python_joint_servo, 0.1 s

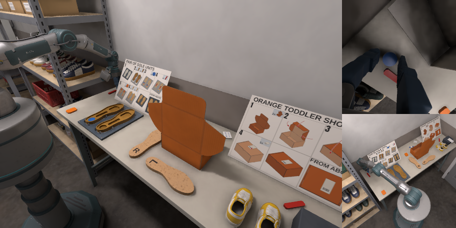R joints 3 78 44 -12 65 -102, 748 -80 27, -12 -18 -98, -96 -25 16, 46. Torso joints 303. Base. Camera -268 -917 613, 78 31 -54, 37 -93 1
arm.servo_j([0.047, 1.354, 0.773, -0.208, 1.134, -1.782])
arm.gripper.move(0.046)
torso.move(0.303)
base.move(0.000, 0.000, 0.000)

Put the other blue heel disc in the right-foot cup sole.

arm.servo_j([0.047, 1.366, 0.763, -0.209, 1.131, -1.781])
